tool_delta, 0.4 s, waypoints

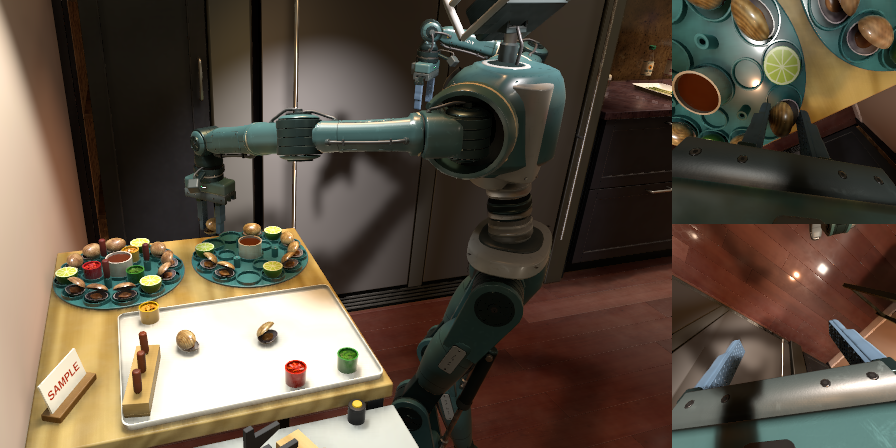R 288 413 1800, 0 100 0, -41 0 -91, 110. L -268 609 1263, 0 100 -1, -91 1 42, 35. Base. Camera 671, 2 42 91, 100 -4 0

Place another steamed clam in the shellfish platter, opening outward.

R500500500 L501500530500500500496
